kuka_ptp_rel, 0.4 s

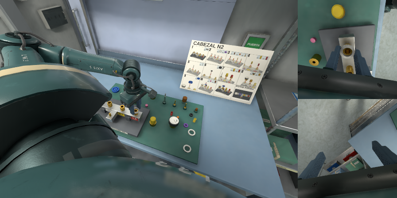R joints 117 56 -95 121 -68 97 -114, 358 -214 330, 0 0 -100, 0 100 0, 110. L joints 83 92 -103 129 -103 75 -43, 294 376 110, -1 0 -100, -99 -14 1, 32. Torso joints 493. Base. Head 47 46. Camera 84 59 562, 47 51 -72, 73 -68 0

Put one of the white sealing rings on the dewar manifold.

L: PTP_REL {A1 -0.81, A2 -0.34, A3 -0.54, A4 -0.43, A5 -0.80, A6 -1.12, A7 0.16}
L: GRIP(22.4)
